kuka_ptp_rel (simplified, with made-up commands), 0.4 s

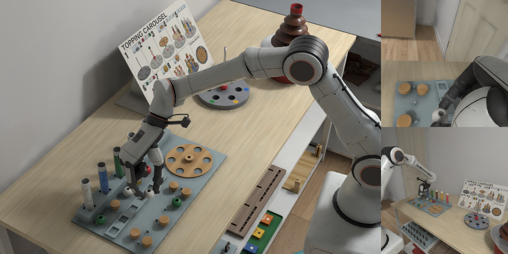R joints -4 33 90 33 65 -89, 646 212 93, -28 22 -93, 61 79 0, 11, tips 22 43 177, 22 89 178, 10 62 92, -14 58 82, -30 58 74. Torso joints 420. Base. Camera 114 1178 1290, 29 -70 -66, -92 -39 0

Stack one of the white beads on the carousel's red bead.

PTP_REL {A1 8.87, A2 -5.13, A3 3.34, A4 -1.94, A5 2.54, A6 0.38}
GRIP(0.0)
SET_middle({middle_x -0.9, middle_y 1.3, middle_z -0.8})
SET_ring({ring_x -1.1, ring_y 1.8, ring_z -1.6})
SET_little({little_x -0.3, little_y 0.6, little_z -0.9})
